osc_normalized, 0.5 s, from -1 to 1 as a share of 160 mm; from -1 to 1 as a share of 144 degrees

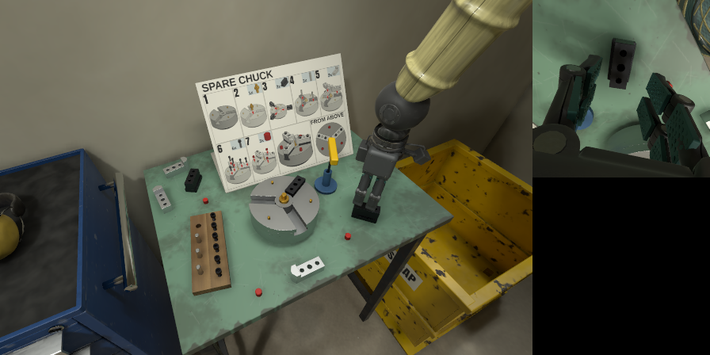R 546 -360 90, 1 1 -100, -49 87 0, 52. Camera 297 52 582, 61 -34 -71, -52 -85 -4

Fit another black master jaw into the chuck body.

[-0.024, -0.028, -0.109, 0.000, -0.003, 0.043, 0.07]
